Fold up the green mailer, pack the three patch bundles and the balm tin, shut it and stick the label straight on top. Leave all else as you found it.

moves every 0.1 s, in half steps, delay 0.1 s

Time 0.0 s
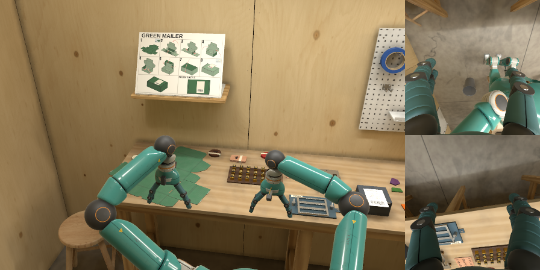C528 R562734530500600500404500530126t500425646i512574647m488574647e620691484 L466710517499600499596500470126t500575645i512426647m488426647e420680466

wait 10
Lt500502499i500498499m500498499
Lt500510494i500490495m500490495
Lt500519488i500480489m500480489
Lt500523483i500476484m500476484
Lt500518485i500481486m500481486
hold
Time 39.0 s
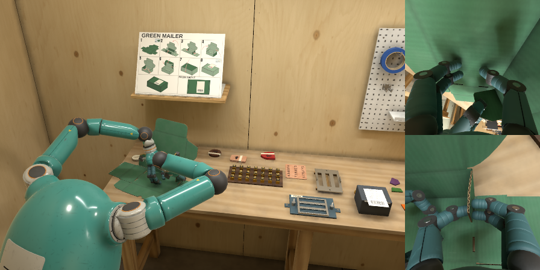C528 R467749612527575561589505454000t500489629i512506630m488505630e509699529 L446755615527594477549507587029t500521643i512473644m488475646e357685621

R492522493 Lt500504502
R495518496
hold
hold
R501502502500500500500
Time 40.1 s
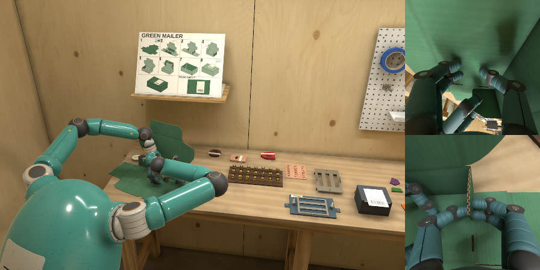C528 R467751611529573562588505453000t500490629i512505630m488505630e510700529 L446755615527594477549507587029t500521643i512473644m488475646e357685621

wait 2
Rt500506497i500495498m500495497 Lt500505502
Rt500501499i500499499m500499499
Rt500499500i500501500m500501500
Rt500497500i500502500m500502500
Rt500496500i500504500m500504500
Rt500495500i500507500m500507500
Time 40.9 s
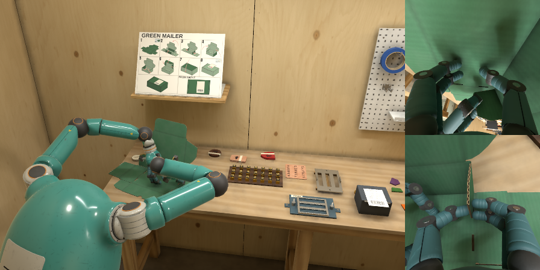C528 R467751611528573562588505454004t500486629i512508631m488507630e510700529 L446755615527594477549507587029t500521643i512473644m488475646e357685621

Rt500488501i500515500m500515500
Rt500482502i500520500m500520500
Rt500486500i500517500m500517500
hold
Ri500505500
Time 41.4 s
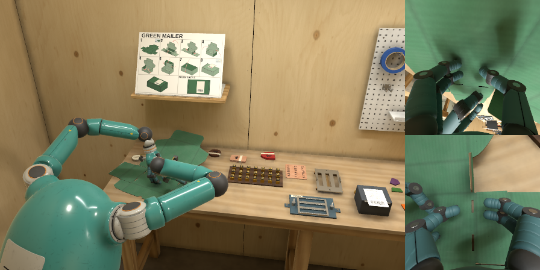C528 R467751611528573562588505454043t500469630i512529631m488529630e510700529 L446755615527594477549507587029t500521643i512473644m488475646e357685621

hold
R500502500
R494504494498498501500
R488500484495498503500
R486492471494498506500
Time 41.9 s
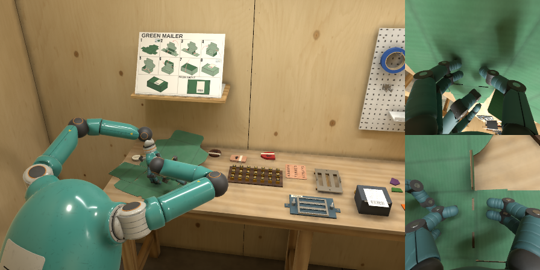C528 R465751608527574561589505454046t500468630i512531631m488530630e510700529 L446755615527594477549507587029t500521643i512473644m488475646e357685621

R485484460492498512500
R493488454483496522500
R500494452472492529500
R504498451468490536500
R505502449467490538500
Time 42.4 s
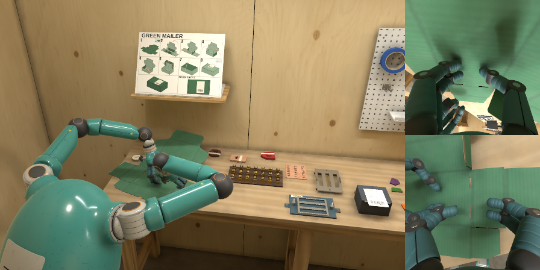C528 R463748595507588547589517457046t500468630i512531631m488530630e515696518 L446755615527594477549507587029t500521643i512473644m488475646e357685621

R502510444467492540500
R500518444467492538500
R500530446473494534500e513508456
R497536455480498525500e511508464
R497532474489500515500
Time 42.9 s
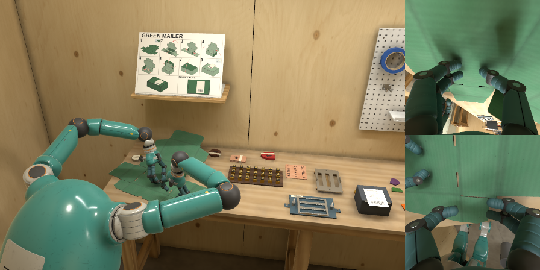C528 R462753579475594523583533455046t500468630i512531631m488530630e520697505 L446755615527594477549507587029t500521643i512473644m488475646e357685621

R499526491
R500518500498498501500
R501510502
R501506502
Rm500501501
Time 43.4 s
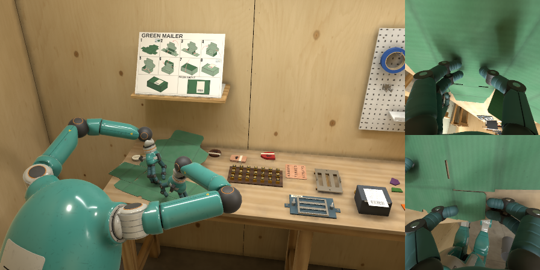C528 R461757578473594521583534455046t500468630i512531631m488530630e520698504 L446755615527594477549507587029t500521643i512473644m488475646e357685621

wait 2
R501504504m500502502
R496504505
R491504508
R488504511m500502501
R491504510
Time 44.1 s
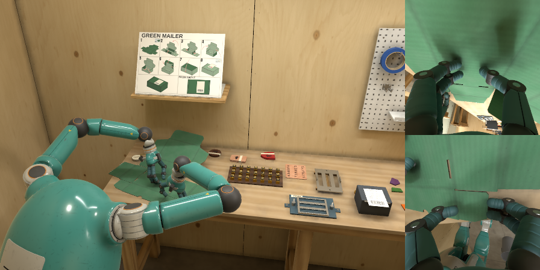C528 R460756579473594521583533455049t500468630i512533631m488533631e519699506 L446755615527594477549507587029t500521643i512473644m488475646e357685621

R491506510m500500501
Ri500497500m500498501
R493506508i500495500
R491506508m500496501 Lt500504502
Ri500494499m500495501
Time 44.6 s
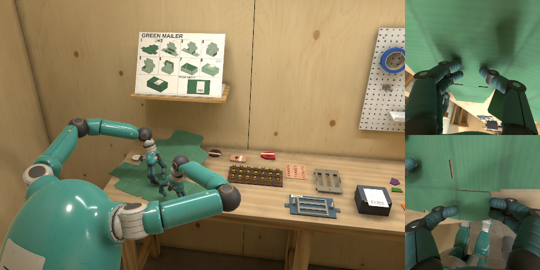C528 R459756579474594521583533455050t500468630i512535631m488535631e519699507 L446755615527594477549507587029t500521643i512473644m488475646e357685621

R493506508i500493499m500494501
Ri500492499m500493501
R493504508i500491499
R493500508m500492500
R493498508i500491498m500492500
R493498508i500490497m500491499 Lt500505502
R493496508502500501500
R491494510497500495500i500489497m500490499
R491492510493500488500i500489497m500490498
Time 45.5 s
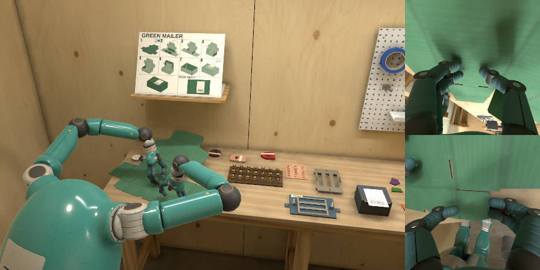C528 R459755579476595519583531454048t500468630i512533632m488533632e519698508 L446755616526594477549507587029t500521643i512473644m488475646e357685621

R488488511492500485500i500489497 Lt500504502
R491484510492500485500i500499499m500491497 Lm500501500
R491482510492500485500i500506501
R490484512491500483500
R488484513491500483500m500490497
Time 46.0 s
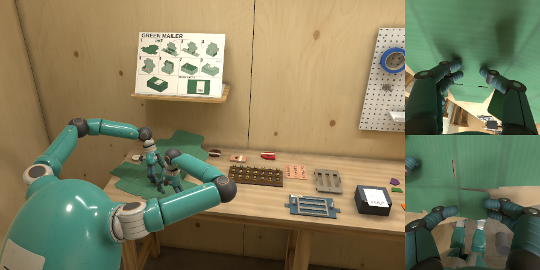C528 R458751579489599512587516452045t500468630i512527630m488532632e515694519 L446755616527594478549507587029t500521643i512474644m488476646e357685621

R486484512491500483500i500503501m500490497 Lt500504502m500499500
R486486512491500483500m500491497
R488490511490500484500 Lt500505502
R493496508
R498500506499500498500 Lt500504502
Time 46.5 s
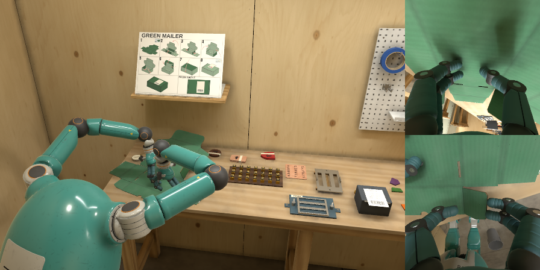C528 R455747581504600503588498452045t500468630i512531631m488528629e509691529 L446755616527594477549507587030t500521643i512474644m488475646e357685621

Rm500496499 Lm500501500
Lt500503502
R503502503m500498500
R508500500503500505500m500499501 Lt500504502
R514500496506502508500m500501501 Lm500499500
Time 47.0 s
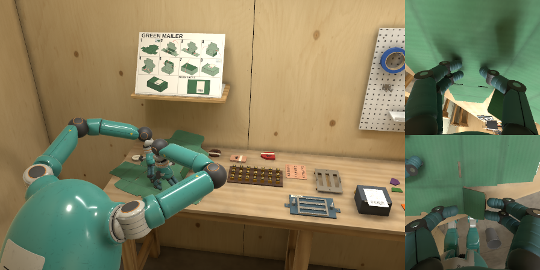C528 R456747581504600503588498452044t500468630i512531631m488526629e509691528 L446755616527594478549507587029t500521643i512474644m488476646e357685621

R524504489510502516500m500504501
R529514486512502522500m500505501 Lt500505502i500500503
R526528489515500527500
R516538496515498527500 Li500499503
R501536504513498525500
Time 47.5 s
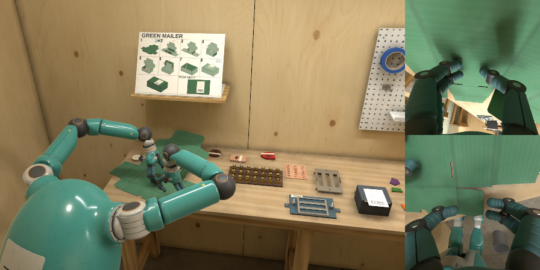C528 R461752578483597515585522453046t500468630i512531631m488530630e518696511 L446755616527594477549507587030t500522643i512474644m488475646e357685621

R486526512513498521500 Lt500504502i500500503
R476504518508500515500 Lm500501500
R471484520505500510500
R468468522505500510500 Li500499502
R466462523505500510500i500499500 Lm500499500
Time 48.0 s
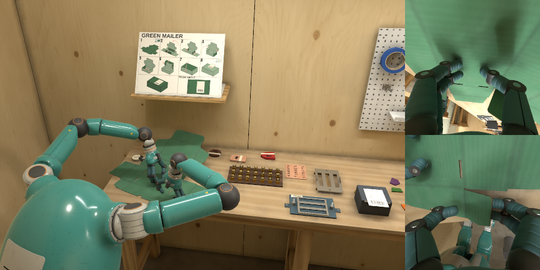C528 R455752582471593522582536456047t500468630i512532631m488531631e518699510 L446755616527594477549507587029t500522644i512474644m488476646e357685621

R458468527505498510500
R453482532507498512500e488500532 Lt500505502
R451502531508500515500
R456518528509500517500
R466528521508498515500i500499499
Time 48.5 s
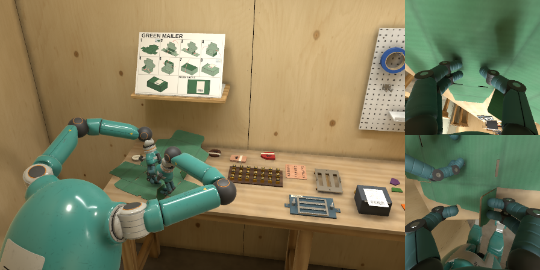C528 R442747589460587528577548459047t500468630i512531631m488531631e516701517 L446755616527594477549507587030t500521644i512474644m488475646e357685621

R480530517507500512500m500499500
R491528510505500510500
R499522504
R501512502501500502500i500501501
R501508502
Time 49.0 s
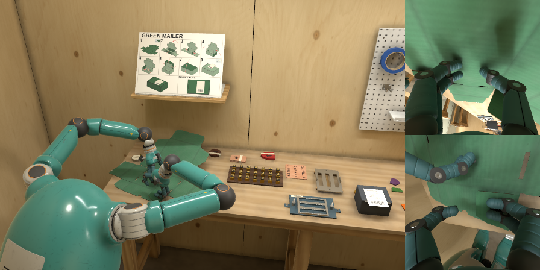C528 R438752591453582532573557462046t500468630i512530630m488530630e516706517 L446755616527594478549507587030t500521644i512474644m488475646e357685621

hold
hold
R504502501t500504500i500495500m500496501
R506496500498500499500
R511488497495500494500t500506500i500495500m500496501
R516478495493502489500t500505500i500495500m500495500
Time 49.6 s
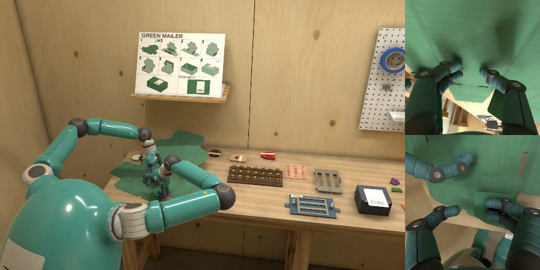C528 R439751590455584530574554461038t500472630i512527631m488526631e516705517 L446755616527594478549507587030t500521644i512474644m488475646e357685621

R523478492490502484500i500495500m500495500
R526480491489500480500t500503500i500495500m500495500
R524488489490502478500i500495500m500495500
R524494489491502476500t500503500i500495500m500495500
R522498490493502475500t500503500i500495500m500495500
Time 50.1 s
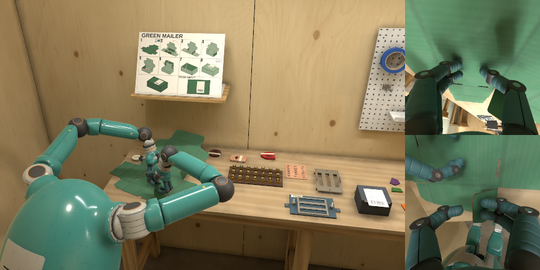C528 R446746587474594523583534455025t500477630i512519631m488518631e514697520 L446755616527594478549507587030t500521644i512474644m488475646e357685621

R517502493499504475500t500504500i500495500m500495500
R512506493506504475500t500504500i500495500m500495500e493478510
R511508493508504475500t500504500i500495500m500495500e493480510
R509508492510504474500t500504500i500495500m500495500e494482513
R509508492512504474500t500504500i500495500m500495500
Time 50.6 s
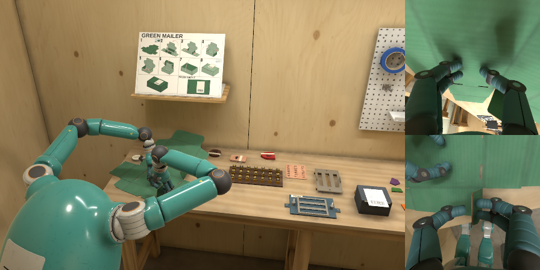C528 R449747584499595530587516454012t500483630i512512631m488511631e512692523 L446755616527594477549507587030t500521644i512474644m488475646e357685621

R508508494511502478500t500505499i500495500m500495500
R507508496508502481500t500505499i500495500m500495500
R505506497507502485500t500505500i500495500m500495500
R504504499503502490500t500504500
R505502504499500498500t500500499i500499499m500499499
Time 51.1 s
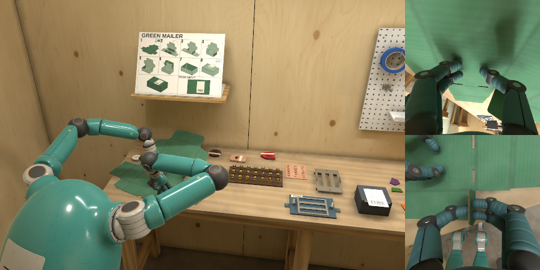C528 R450748583512593536588507453000t500488630i512506631m488506631e510691527 L446755616527594477549507587030t500521644i512474644m488475646e357685621

R506500508495500503500t500503497i500497498m500497498
R511494518489500507500t500507495i500494496m500494496
R515490526484500510500t500510494i500492495m500493495
R519490533480500511500m500493496
R523492542478500512500i500492495m500492496
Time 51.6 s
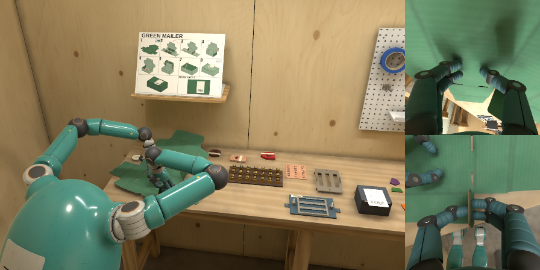C528 R453746587505597522588506452000t500489629i512505631m488505629e510690527 L446755616527594478549506587030t500522644i512474644m488475646e357685621

R525498547476500516500m500492497 Lt500504502
R527504548474500515500 Lm500501500
R526512546474500515500
R523518542477502514500
R520522537481502513500
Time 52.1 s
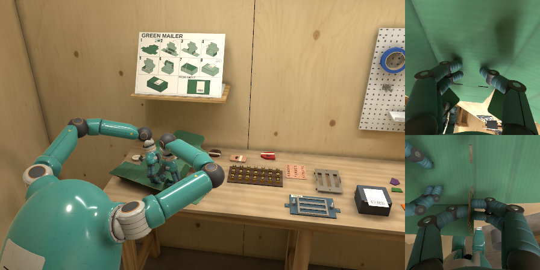C528 R458748596493600501587506451000t500489629i512505631m488505630e506694534 L446755616527594478549506587029t500522644i512474644m488475646e357685621

R517524532484500512500
R513522525487500509500 Lm500499500
R509520519
R507516517498502501500 Lt500505502
R505512512
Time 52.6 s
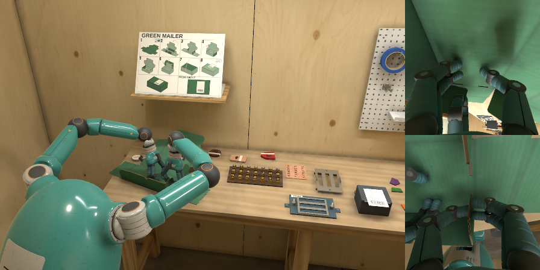C528 R461752600487599491586507450000t500489629i512505630m488505630e502697539 L446755616527594478549506587030t500522644i512474644m488475646e357685621

hold
Lt500504502
hold
Lm500501500
R503502503500500500500
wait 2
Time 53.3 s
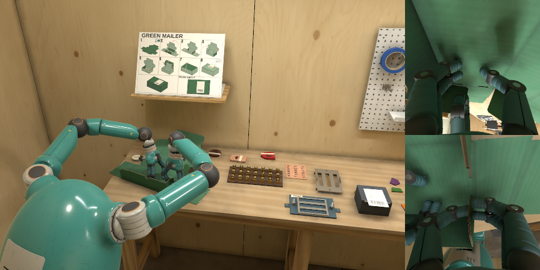C528 R461752600487599490587506450000t500489629i512505630m488505630e502697539 L446755616527594478549507587029t500521644i512474644m488475646e357685621

hold
R503502503500500500500
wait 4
Rt500504498i500496498m500497499
Rt500499500i500500501m500500501 Lm500499500
Rt500498500i500502500m500502500 Lt500505502
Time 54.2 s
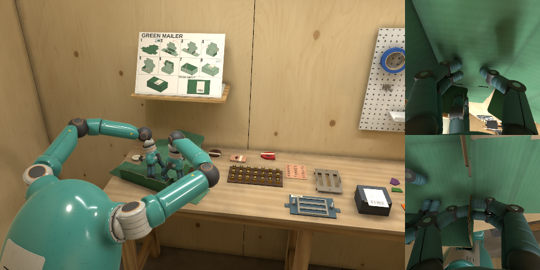C528 R461751600488599490587506451000t500489629i512505631m488505630e502697539 L446755616527594478549507587029t500521644i512474644m488475646e357685621

Rt500497500i500503500m500503500
Rt500497499i500504499m500504499
R501504502t500492500i500511500m500511500
Rt500488501i500515500m500515500
Rt500492501i500513500
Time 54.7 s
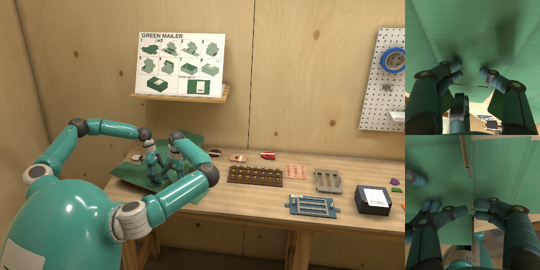C528 R461752600488599490587506450023t500478629i512518631m488518630e502697539 L446755616527594478549507587030t500521644i512474644m488475646e357685621

Rt500496501
Rt500499500
hold
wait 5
R504498507
R507492512
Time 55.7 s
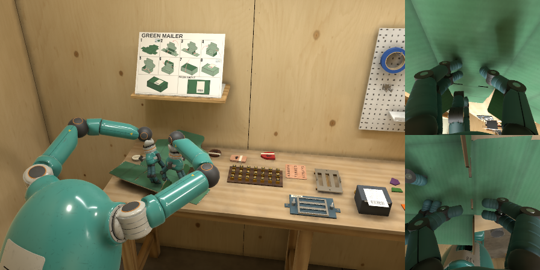C528 R461752600487599490587506450030t500476630i512523630m488523630e502697539 L446755616527594478549507587030t500521644i512474644m488475646e357685621

R509474517499504502500
R515454519499508504500
R523436520497516510500
R529426515493528515500
R532436505490538518500
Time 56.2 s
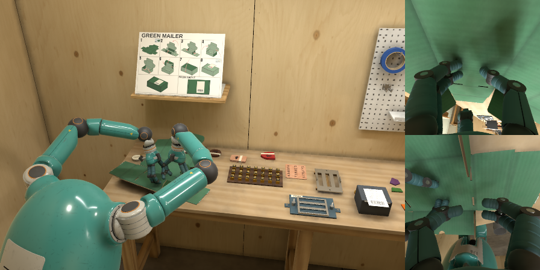C528 R465737604480597490579510439030t500476630i512523630m488523630e501692540 L446755616527594478549507587030t500521644i512474644m488475646e357685621

R535456496490546520500
R537480488489550522500
R536498484489552524500
R533506481488554526500
R533506481488552526500
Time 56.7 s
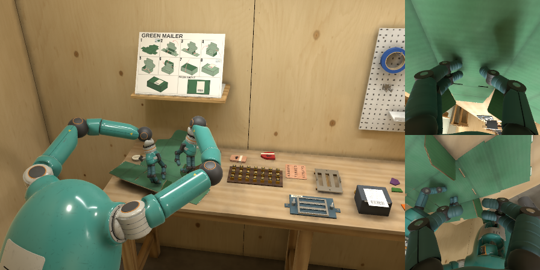C528 R473731601459591495544515412030t500476630i512523630m488523630e508693530 L446755616527594478549507587030t500521644i512474644m488475646e357685621

R534508479487552523500
R534508479487552523500
R534508479488552526500e532504430
R534508479488554526500e530506430
R531506480489552524500e525506432
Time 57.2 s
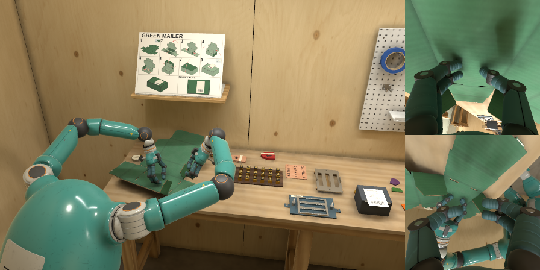C528 R481732595440579511493508401030t500476630i512523630m488523630e517696513 L446755616527594478549507587030t500521644i512474644m488475646e357685621

R529508482489548522500
R525502487492538519500
R517508491494526513500 Lt500504502m500501500
R509504497496514505500
hold
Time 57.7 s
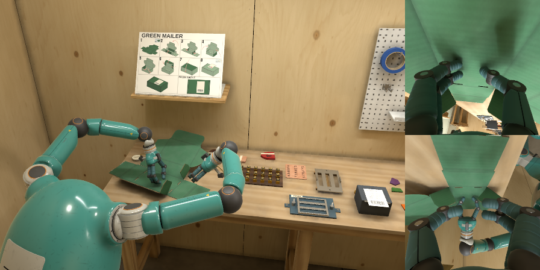C528 R487733591435571528457497410030t500476630i512523630m488523630e520697500 L446755616527594478549507587030t500521643i512474644m488475646e357685621

R503502503499500502500
hold
R501502502500500500500 Lt500505502m500499500
Rt500496503i500504504m500505504
Rt500476510i500524511m500524511
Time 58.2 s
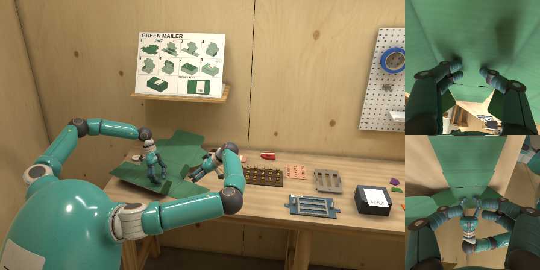C528 R487732591435570528457496410031t500475630i512523631m488523630e520697500 L446755616527594478549507587029t500521643i512474644m488475646e357685621

Rt500448508i500554510m500554510
Rt500433494i500564498m500564498
Rt500446485i500552488m500552488
Rt500471486
Ri500514491m500514491
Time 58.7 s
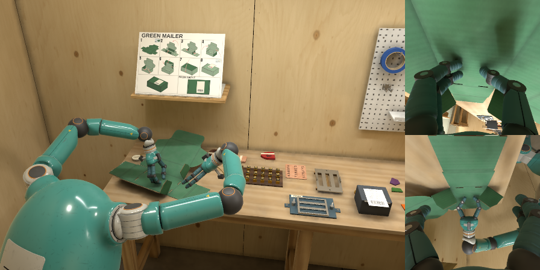C528 R487732591435570529457496410126t500403630i512593635m488593635e520697500 L446755616527594478549507587030t500521643i512474644m488475646e357685621

hold
hold
R497512510499500502500
R490522520500498506500
R481538536498496512500 Lt500504502m500501500
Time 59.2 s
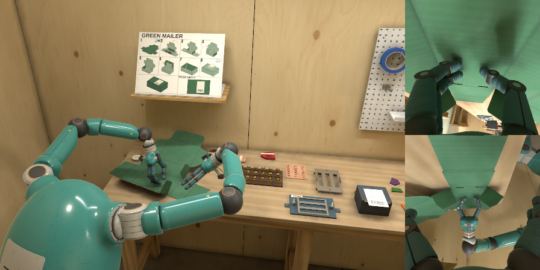C528 R486734592434570528457496410126t500398626i512602629m488601629e520698502 L446755616527594478549507587030t500521643i512474644m488475646e357685621

R472554550499496516500
R464564556497496516500
R463562553497496516500
R461556545497494511500 Lt500505502
R460548534496494507500 Lm500499500
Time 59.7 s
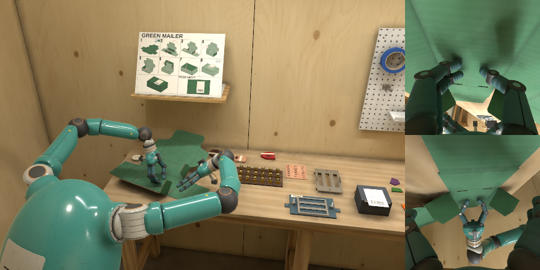C528 R475749606423560523463488408126t500398626i512602629m488601629e516710518 L446755616527594478549507587029t500521643i512474644m488475646e357685621

R461534526497494503500
R464518522502494499500
R470504510511496493500
R475496492518498489500
R479494479525498487500
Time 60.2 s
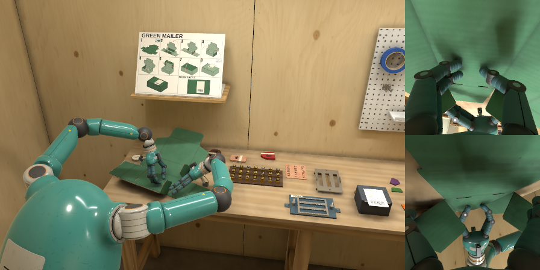C528 R466753608424561524466495406126t500397625i512602629m488601629e514712520 L446755616527594477549507587030t500521643i512474644m488475646e357685621

R476494470527500487500
R473496471522504490500
R471500479515510492500e515478457
R476500491510514495500
R481500501506514500500
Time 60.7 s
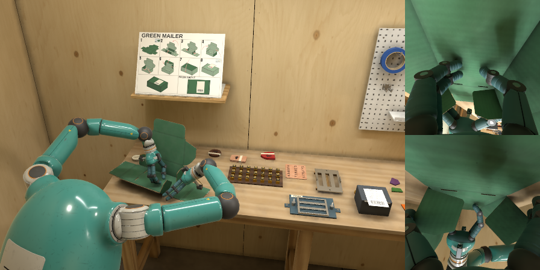C528 R461752603432562539460513409126t500397625i512602629m488601629e519708507 L446755616527594477549507587030t500521643i512474644m488474646e357685621

R486500504504508501500
Rt500501501
hold
Rt500502501
Ri500499501
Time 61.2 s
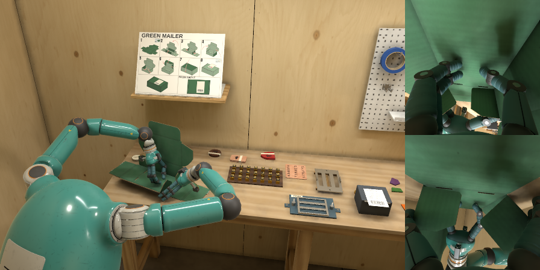C528 R459752603434561544455515412126t500397625i512602629m488602629e520708506 L446755616527594478549507587030t500521643i512474644m488474646e357685621

R496498505498502499500t500501500i500489506
R498494506i500487508
R500492506498500501500t500499500i500487508
R500490506498500501500i500488508
R500490506496502501500i500488508
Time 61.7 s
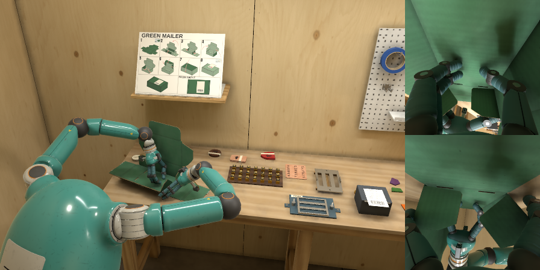C528 R459751603433561543455513411126t500398625i512588637m488602629e519708507 L446755616527594477549507587030t500521643i512474644m488474646e357685621

R500490508496504501500i500489507
R498490508i500489506
R498490508497502503500t500505504i500498501m500497503
R497488510495504503500t500512508i500492502m500491506
R497488511495504503500t500518512i500486505m500486510
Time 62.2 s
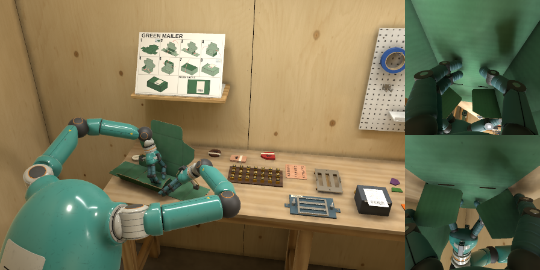C528 R460749604433561542454509412126t500398626i512581643m488601630e519706508 L446755616527594478549507587030t500521643i512474644m488474646e357685621

R495488511497504503500t500517511i500482506m500487509
R495488511495504503500t500515509i500480507m500490506
R494490513494504505500t500514508i500477507m500490504
R494492513494502505500t500515509i500476507m500484506 Lm500501500
R494492513495502503500 Lt500504502
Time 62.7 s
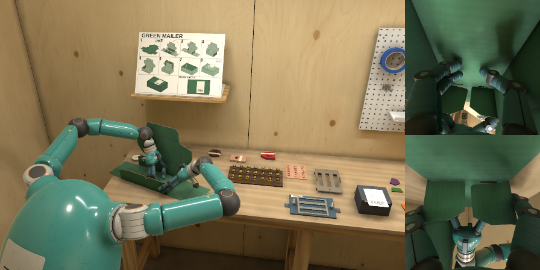C528 R460747605433561542451505413126t500414637i512569647m488583640e519706509 L446755616527594478549507587030t500521643i512474644m488475646e357685621

R492492514495500503500t500512506m500491503
R492492514495498503500t500517508i500474502m500489505
Rt500517508i500473502m500490504
Ri500471502 Lt500505502m500499500
Ri500472503m500492503
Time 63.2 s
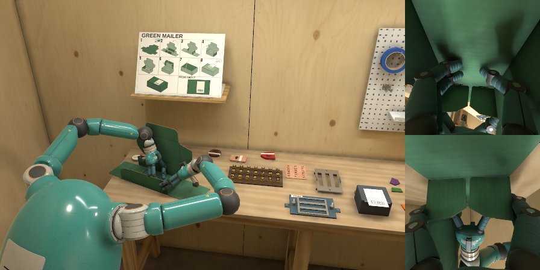C528 R460746606433562542449502414126t500415639i512568647m488570646e519705509 L446755616527594478549506587030t500522643i512474644m488475646e357685621

Rt500517507
Lt500504502
Rt500516507m500491503 Lt500503502i500500503m500501500
Li500500502
hold
R491502508t500515507m500490503 Lt500503501
R494510506
R496518505 Lt500504502
R499528504 Lt500503502
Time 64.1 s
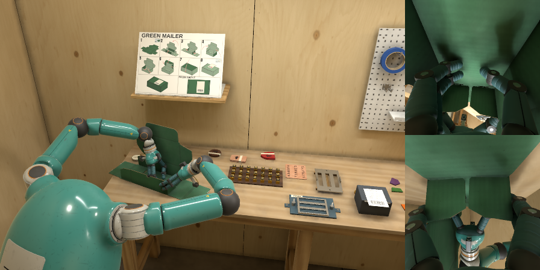C528 R460747605432561542449502414126t500414638i512567647m488569646e519706509 L446755616527594478549506587030t500522643i512475644m488475646e357685621

Lt500501501i500500502m500502499
R499524504t500526511i500478503m500494503
R499520504 Lm500501500
hold
R497520503 Li500501502
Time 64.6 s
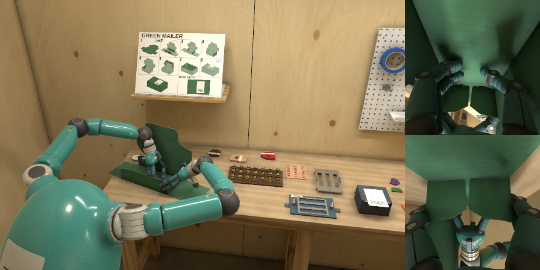C528 R460747606433561542448502414126t500416639i512569646m488572646e519706509 L446755616527594478549506587029t500522643i512475644m488477646e357685621

hold
hold
R496518501 L501506502i500500502
L500504500t500503502m500499500
Rt500523509i500475503m500489503 L499480502500504500500t500505501i500497502m500496500
L495448503501504498500t500507501i500496501m500495500
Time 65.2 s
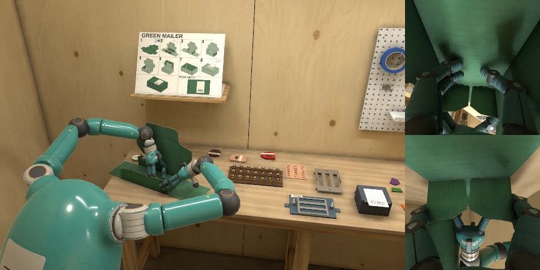C528 R460747606433561542448502414126t500416639i512569646m488572646e519706509 L445753616525594477550507586032t500525645i512475646m488475646e357684621

L484424510502502494500i500497501
R498516501 L470420516504502493500t500504501
L449428522503502489500t500504501
R498518499 L431444529501500484500
L417464538496500480500t500501500
